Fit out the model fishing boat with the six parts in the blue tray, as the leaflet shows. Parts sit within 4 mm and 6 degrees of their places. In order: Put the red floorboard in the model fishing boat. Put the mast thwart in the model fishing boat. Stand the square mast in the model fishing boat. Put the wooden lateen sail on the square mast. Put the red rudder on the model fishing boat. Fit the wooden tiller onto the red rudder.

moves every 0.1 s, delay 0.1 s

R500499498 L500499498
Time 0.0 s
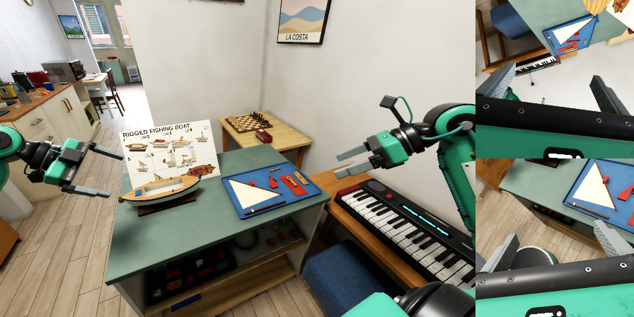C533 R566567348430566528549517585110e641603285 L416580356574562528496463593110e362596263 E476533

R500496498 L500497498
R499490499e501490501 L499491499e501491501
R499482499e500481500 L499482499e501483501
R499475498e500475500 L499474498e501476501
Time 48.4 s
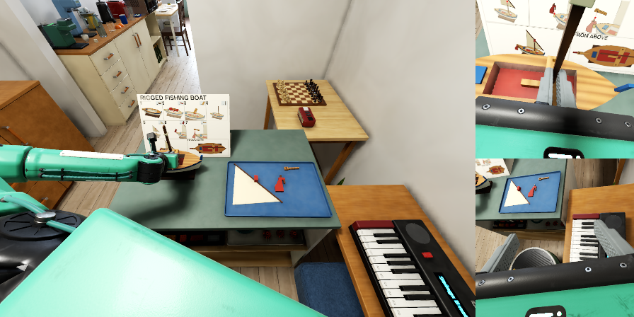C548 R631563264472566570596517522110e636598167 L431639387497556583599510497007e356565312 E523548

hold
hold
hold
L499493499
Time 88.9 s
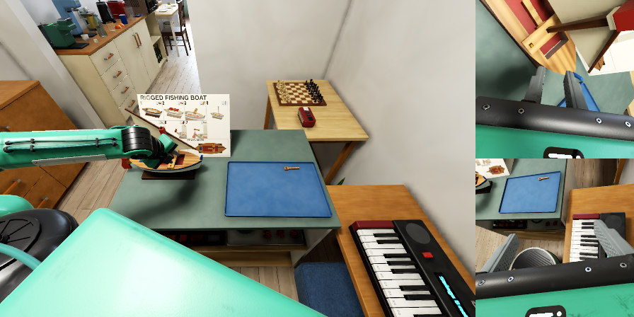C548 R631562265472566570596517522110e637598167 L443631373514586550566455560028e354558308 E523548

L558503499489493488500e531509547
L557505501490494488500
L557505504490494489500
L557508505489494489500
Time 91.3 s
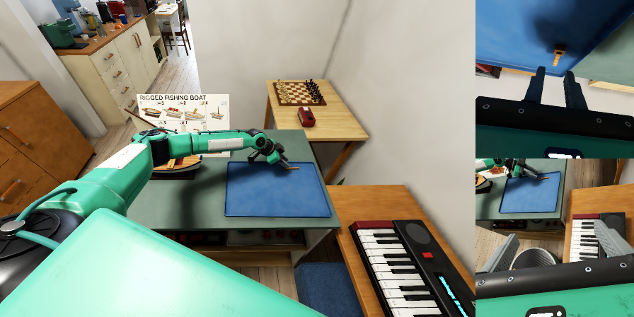C548 R631563264472566570596517522110e636599167 L558659386571570501498501600028e435598353 E523548

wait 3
L498499500
hold
hold
L499500499
L502505500e507499501
L506510501500499501500e512502500
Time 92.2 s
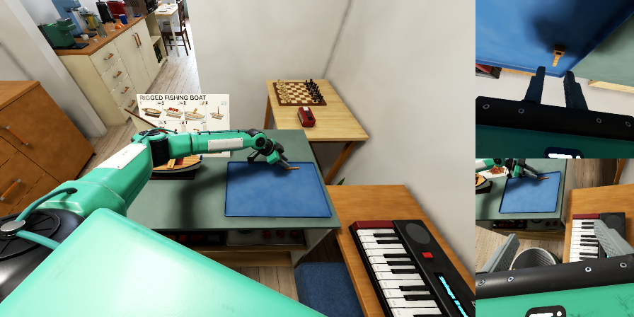C548 R631563264472566570596517522110e636599167 L558659387571570501498500600028e434598353 E523548

L505514501e513507498
L502516500e510510497
L499515500501500500500
L499511499
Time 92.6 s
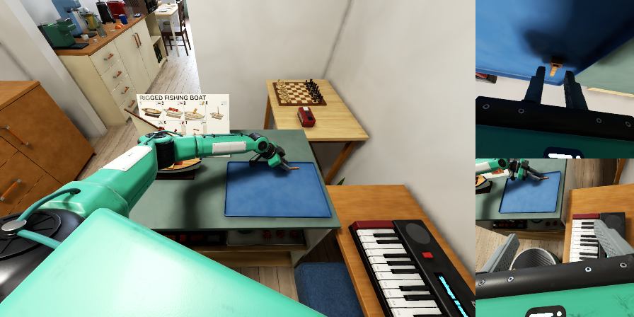C548 R631563264472566570596517522110e636598167 L560665387570571501498501600028e438600352 E523548

L499505500
hold
hold
L499499499500500500472
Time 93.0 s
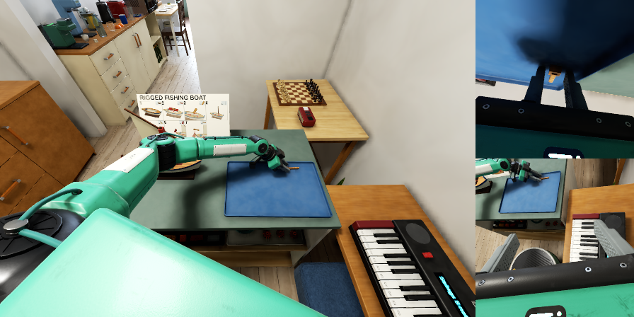C548 R631562264472566570596517522110e636598167 L560668387570571502498500600028e439602351 E523548

hold
hold
hold
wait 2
L498490499
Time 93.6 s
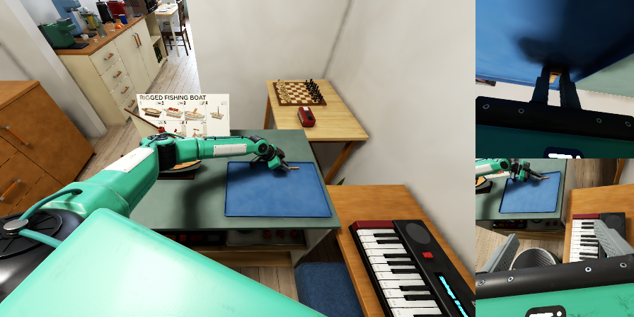C548 R631562264472566570596517522110e636598167 L560668387570571502498500600015e439602351 E523548

L496480498
L486473494
L475473488
L461476483e456485499
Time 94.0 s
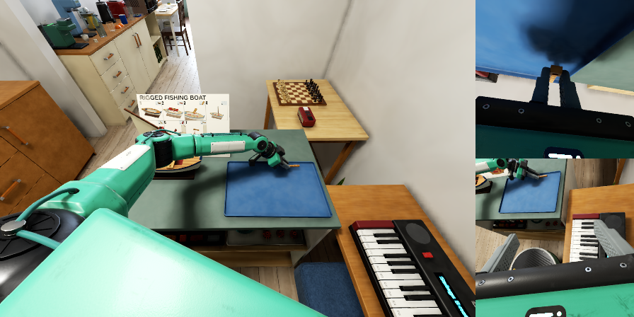C548 R631562264472566570596517522110e636598167 L558661386570571502498500600015e435598353 E523548

L452481479499501499500e450485495
L448485477e448486491
L447488477
L447489477
